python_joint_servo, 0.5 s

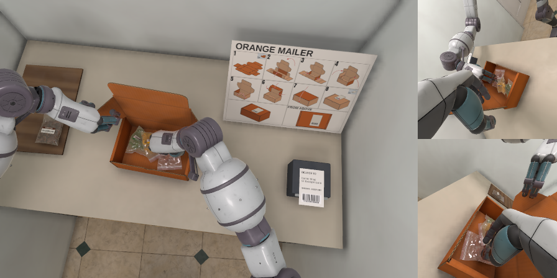R joints 71 22 -41 84 69 -82 -45, 783 -27 948, 10 -4 -99, 11 99 -3, 13, tips 21 41 153, 29 74 155, 5 75 154. L joints 82 36 -42 86 85 -83 -87, 833 170 1094, 53 -5 -84, 35 92 16, 43, tips 21 -27 153, 30 -90 155, 6 -90 154. Torso joints 497. Base. Camera 533 -183 1895, 31 4 -95, 12 -99 0
right.servo_j([1.242, 0.391, -0.723, 1.471, 1.204, -1.423, -0.793])
right.gripper.move(0.013)
right.move_thumb(0.021, 0.041, 0.153)
right.move_index(0.029, 0.074, 0.155)
right.move_middle(0.005, 0.075, 0.154)
left.servo_j([1.427, 0.633, -0.729, 1.499, 1.481, -1.447, -1.511])
left.gripper.move(0.043)
left.move_thumb(0.021, -0.027, 0.153)
left.move_index(0.030, -0.090, 0.155)
left.move_middle(0.006, -0.090, 0.154)
torso.move(0.497)
base.move(0.000, 0.000, 0.000)

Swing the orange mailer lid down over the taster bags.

right.servo_j([1.250, 0.392, -0.721, 1.477, 1.208, -1.434, -0.783])
right.move_thumb(0.021, 0.040, 0.153)
right.move_index(0.030, 0.074, 0.155)
right.move_middle(0.006, 0.075, 0.154)
left.servo_j([1.427, 0.634, -0.729, 1.501, 1.481, -1.447, -1.510])
left.move_thumb(0.022, -0.026, 0.153)
left.move_index(0.030, -0.091, 0.155)
left.move_middle(0.005, -0.089, 0.155)
